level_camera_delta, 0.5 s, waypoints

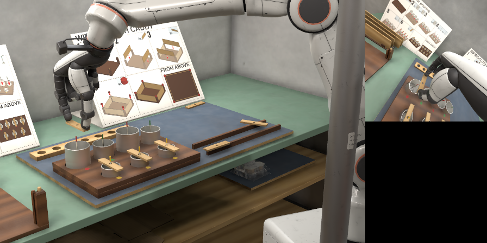R -256 459 1313, 0 100 0, -66 0 75, 34, tips 21 28 176, 22 104 178, 9 62 92, -14 59 82, -31 58 74. Base. Camera 1413, 0 34 94, 100 1 0

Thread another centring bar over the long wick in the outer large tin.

R498508498500500500485t501506499i500495499m500499501r500500500l501500500 B500500500
